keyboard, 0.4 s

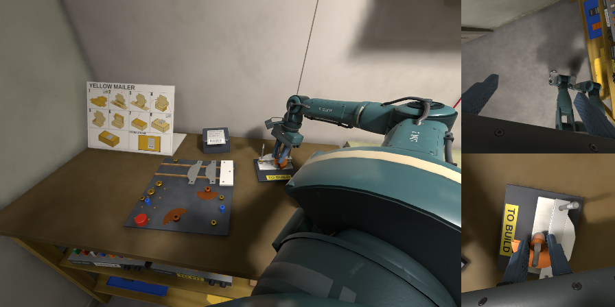R 183 434 554, -20 98 -9, -44 0 90, 27. L -559 140 -150, 0 100 0, 67 0 74, 110. Base. Head -48 37. Camera 499, 0 60 80, 100 0 0

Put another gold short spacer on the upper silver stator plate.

R> a1 r44 x1
